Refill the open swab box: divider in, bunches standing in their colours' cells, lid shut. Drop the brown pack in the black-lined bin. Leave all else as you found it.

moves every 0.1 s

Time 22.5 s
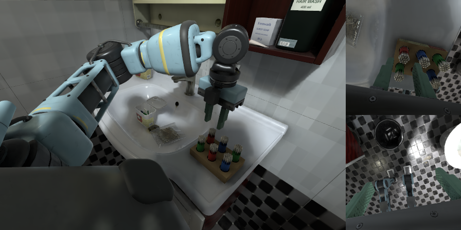C536 R574566230501600499552499414110e599524159 L529572337499600500564501423035e457534356 E559536

L500518500
L500513500
L500507500
hold
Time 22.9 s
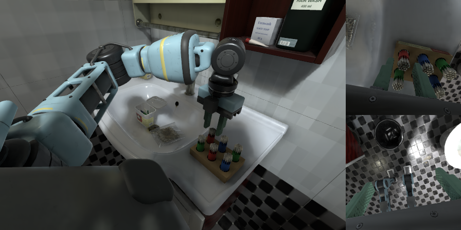C536 R573566230501600499552499414110e599524159 L529579337499600500564501423035e456535356 E559536

hold
hold
L500500500500500500485
hold
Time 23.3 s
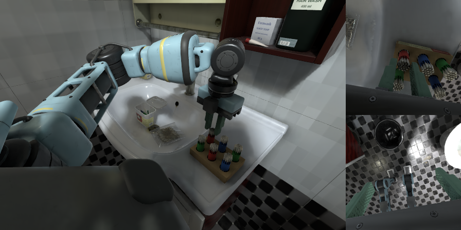C536 R573566230501600499552499414110e599524159 L529579337499600500564501423022e456536356 E559536

hold
hold
L500491500
L500475500
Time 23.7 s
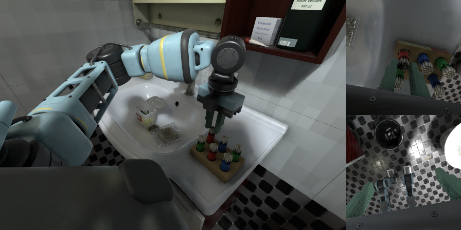C536 R573566230501600499552499414110e599524159 L529578337499600500564501423022e456535356 E559536

L494467506
L482471518501499500500
L471483529501498500500
L465499535501498500500
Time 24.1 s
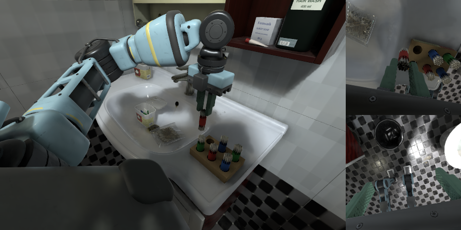C536 R573566230501600499552499414110e599524159 L521566346499600501565501424022e450533356 E559536

L462510539501497500500
L461514539501497500500e459511495
L461513539501498500500e461507492
L462512539501498500500
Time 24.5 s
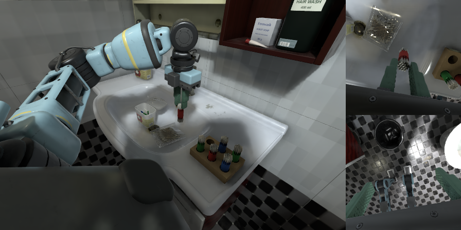C536 R574566231501600500552499414110e599524159 L504572363499600502568502427022e432538354 E559536

L462513539502497500500
L461513539
L461513539501498501500
L461513539501497501500
